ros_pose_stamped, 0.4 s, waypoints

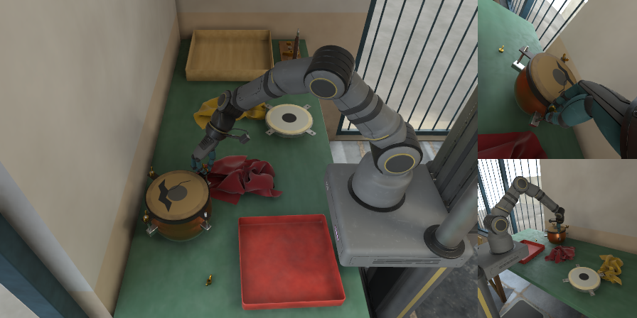R 529 -97 157, 0 -1 -100, 82 57 0, 5, tips 14 29 105, 18 44 105, 4 47 106. Base. Camera 418 604 945, 1 -69 -73, -100 -1 0
pose: {position: {x: 0.5292, y: -0.0970, z: 0.1574}, orientation: {x: 0.466, y: 0.885, z: -0.003, w: 0.002}}
gripper: {position: 0.0046}
thumb: {thumb_x: 0.0136, thumb_y: 0.0288, thumb_z: 0.1050}
index: {index_x: 0.0179, index_y: 0.0445, index_z: 0.1050}
middle: {middle_x: 0.0038, middle_y: 0.0475, middle_z: 0.1055}
base: {forward: 0.0000, left: 0.0000, turn_left: 0.000}

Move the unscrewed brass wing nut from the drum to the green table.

pose: {position: {x: 0.5283, y: -0.0972, z: 0.1676}, orientation: {x: 0.344, y: 0.939, z: -0.001, w: 0.000}}
gripper: {position: 0.0000}
thumb: {thumb_x: 0.0128, thumb_y: 0.0412, thumb_z: 0.1004}
index: {index_x: 0.0175, index_y: 0.0396, index_z: 0.1034}
middle: {middle_x: 0.0038, middle_y: 0.0425, middle_z: 0.1036}
base: {forward: 0.0002, left: 0.0000, turn_left: 0.000}
